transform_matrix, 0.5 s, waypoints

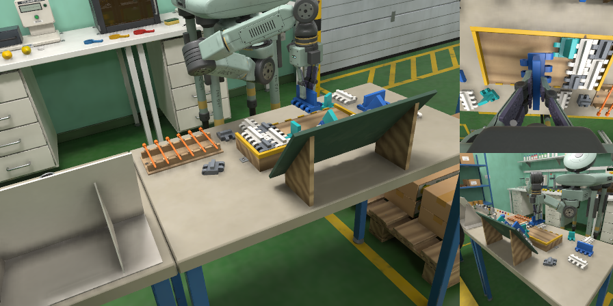R 615 -24 1003, 0 0 -100, 5 -100 0, 11. Base. Camera 1553 -634 1462, -81 29 -51, 39 91 -10
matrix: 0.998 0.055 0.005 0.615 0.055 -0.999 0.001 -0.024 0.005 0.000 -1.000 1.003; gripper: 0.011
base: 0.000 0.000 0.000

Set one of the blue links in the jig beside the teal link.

matrix: 1.000 0.005 -0.005 0.597 0.005 -1.000 0.000 -0.097 -0.005 0.000 -1.000 0.959; gripper: 0.000
